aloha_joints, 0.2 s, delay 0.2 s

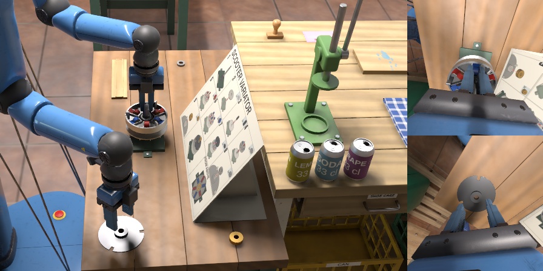R joints 40 -5 103 0 -97 0, 328 -427 71, 0 0 -100, 65 76 0, 48. L joints -37 9 91 0 -100 -55, 409 -32 95, 0 0 -100, 100 -3 0, 13. Torso joints 830. Base. Camera 357 -1367 1169, 12 74 -66, 99 -12 6
[-0.646, 0.157, 1.583, -0.002, -1.744, -0.958, 0.14, 0.706, -0.090, 1.794, 0.000, -1.699, -0.001, 0.52, 0.830, 0.000, 0.000, 0.000]

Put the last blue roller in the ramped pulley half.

[-0.647, 0.155, 1.585, -0.002, -1.744, -0.956, 0.30, 0.706, -0.090, 1.794, 0.000, -1.699, -0.001, 0.52, 0.830, 0.000, 0.000, 0.000]
